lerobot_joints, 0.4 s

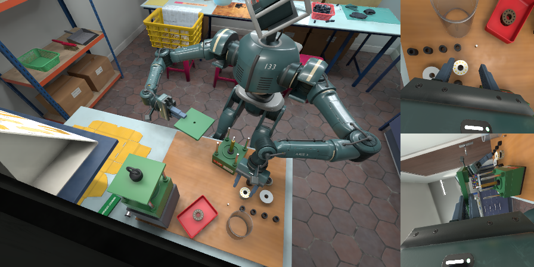R joints 70 57 -75 92 -10 58 -2, 478 -121 247, -4 100 -1, 0 -1 -100, 9. L joints 87 51 -91 107 66 -76 -118, 530 224 104, 41 3 -91, 5 -100 -1, 58. Torso joints 345. Base. Camera 823 243 816, -46 -37 -81, -61 79 -1
{"right_j1.pos": 69.5, "right_j2.pos": 57.0, "right_j3.pos": -74.6, "right_j4.pos": 92.1, "right_j5.pos": -10.5, "right_j6.pos": 58.5, "right_j7.pos": -1.7, "right_grip.pos": 8, "left_j1.pos": 86.9, "left_j2.pos": 50.7, "left_j3.pos": -90.9, "left_j4.pos": 106.7, "left_j5.pos": 65.8, "left_j6.pos": -76.0, "left_j7.pos": -118.0, "left_grip.pos": 53, "t1.pos": 345.4, "forward.pos": 0.0, "left.pos": 0.0, "turn_left.pos": 0.0}

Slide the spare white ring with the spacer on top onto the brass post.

{"right_j1.pos": 69.5, "right_j2.pos": 57.1, "right_j3.pos": -74.5, "right_j4.pos": 92.1, "right_j5.pos": -10.3, "right_j6.pos": 58.4, "right_j7.pos": -1.8, "right_grip.pos": 0, "left_j1.pos": 85.6, "left_j2.pos": 67.0, "left_j3.pos": -90.5, "left_j4.pos": 126.2, "left_j5.pos": 63.7, "left_j6.pos": -78.3, "left_j7.pos": -111.8, "left_grip.pos": 53, "t1.pos": 345.4, "forward.pos": -0.1, "left.pos": 0.1, "turn_left.pos": 0.0}
